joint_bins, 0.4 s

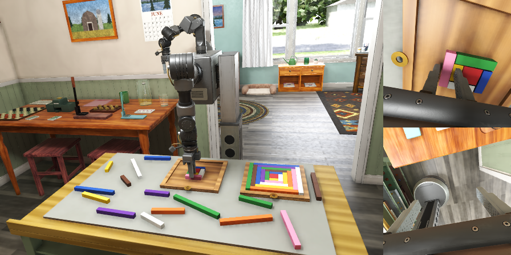R joints -24 139 38 123 -65 38 157, 414 -350 398, 0 0 -100, 0 -100 0, 110. L joints 35 115 -127 127 -1 -17 -104, -7 555 51, 0 0 -100, 0 -100 0, 28. Torso joints 740. Base. Camera -364 1639 711, 28 -89 -35, -96 -27 -8

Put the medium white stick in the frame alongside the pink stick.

128 128 128 128 128 128 128 255 125 133 133 131 125 129 129 65 128 128 128 128
